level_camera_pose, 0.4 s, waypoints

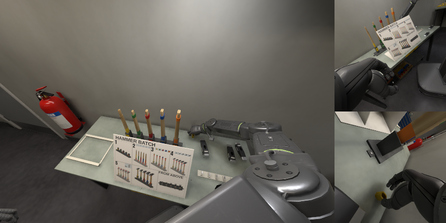R 200 719 490, 3 95 31, -100 0 8, 31, tips 13 18 105, 20 61 106, 6 61 106, -8 34 55, -18 32 50. L -523 525 -10, 31 92 -23, -50 -4 -86, 23, tips 13 -21 105, 20 -58 105, 5 -57 105, -8 -34 55, -18 -33 49. Base. Head -25 44. Camera 761, 0 70 72, 100 0 0
R550680373503595531400500508031t500500500i500500500m500500500r500500500l500500500 L369631248531592477450496414023t500500500i500500500m500500500r500500500l500500500 B500500500 E500500

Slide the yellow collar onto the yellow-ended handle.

R550685374503595530400500508001t500511500i500490500m500490500r500500499 Lm500501500
